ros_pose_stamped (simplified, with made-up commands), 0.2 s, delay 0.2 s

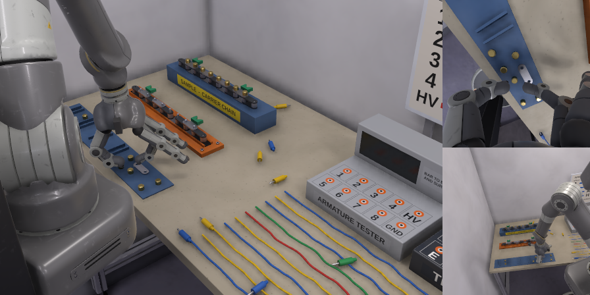R 395 201 831, 5 -5 -100, 70 -71 7, 23, tips 0 -24 158, 30 125 157, 0 22 160, -30 125 157. Camera -289 -621 1557, 65 52 -55, 61 -79 -3
pose: {position: {x: 0.3951, y: 0.2008, z: 0.8313}, orientation: {x: 0.925, y: 0.378, z: 0.013, w: 0.031}}
gripper: {position: 0.0229}
thumb: {thumb_x: 0.0000, thumb_y: -0.0242, thumb_z: 0.1582}
index: {index_x: 0.0303, index_y: 0.1250, index_z: 0.1566}
middle: {middle_x: 0.0000, middle_y: 0.0220, middle_z: 0.1601}
ring: {ring_x: -0.0303, ring_y: 0.1247, ring_z: 0.1568}

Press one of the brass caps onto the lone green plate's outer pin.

pose: {position: {x: 0.3950, y: 0.2009, z: 0.8212}, orientation: {x: 0.925, y: 0.378, z: 0.013, w: 0.031}}
gripper: {position: 0.0118}
thumb: {thumb_x: 0.0000, thumb_y: -0.0192, thumb_z: 0.1582}
index: {index_x: 0.0303, index_y: 0.1253, index_z: 0.1570}
middle: {middle_x: 0.0000, middle_y: 0.0170, middle_z: 0.1601}
ring: {ring_x: -0.0303, ring_y: 0.1243, ring_z: 0.1574}
